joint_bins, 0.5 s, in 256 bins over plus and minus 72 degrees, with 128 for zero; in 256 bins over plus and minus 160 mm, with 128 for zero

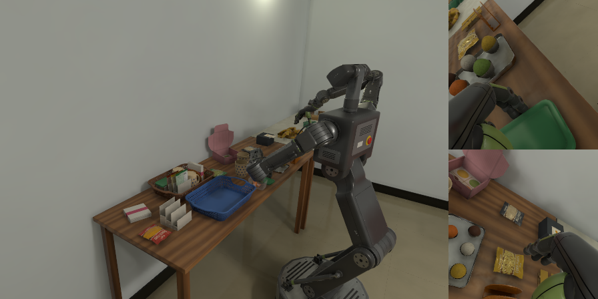R joints -21 127 21 128 79 -45 68, 433 -270 315, 0 0 -100, 100 0 0, 96, tips 15 -12 123, 21 106 124, 4 106 125, -13 107 122, -28 104 102. L joints 44 31 -66 87 73 -53 -37, 450 46 14, 1 0 -100, -20 98 -1, 71, tips 15 -3 124, 24 -89 125, 6 -90 125, -9 -40 59, -21 -39 53. Torso joints 464. Base. Camera -585 1319 830, 70 -62 -36, -66 -75 2

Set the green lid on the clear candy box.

128 128 128 128 128 128 128 255 128 128 128 128 128 128 128 128 128 128 128 128 128 128 128 136 134 130 143 130 118 141 151 128 131 129 127 127 128 128 128 128 127 126 128 128 127 127 128 128 128 128
